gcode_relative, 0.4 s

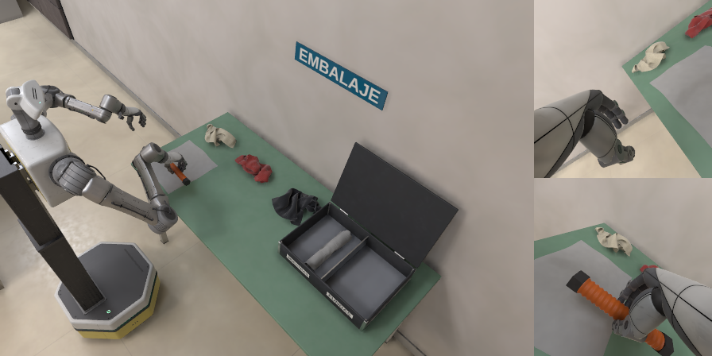R 547 -107 102, 0 0 -100, 100 -3 0, 26, tips 15 29 134, 25 71 135, 7 71 135, -11 71 131. L 557 265 150, -3 0 -100, -100 -2 3, 41, tips 14 -22 134, 25 -79 135, 6 -80 136, -12 -80 132. Base. Camera -89 -1423 1603, 47 47 -75, 73 -69 2

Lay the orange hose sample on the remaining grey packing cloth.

T1 G91 G1 X15.6 Y83.2 Z-11.0 A0.5 B-0.3 C-0.4 S10.9
T2 G91 G1 X-13.1 Y-12.6 Z-12.7 A0.2 B-0.7 C-1.4 S41.9
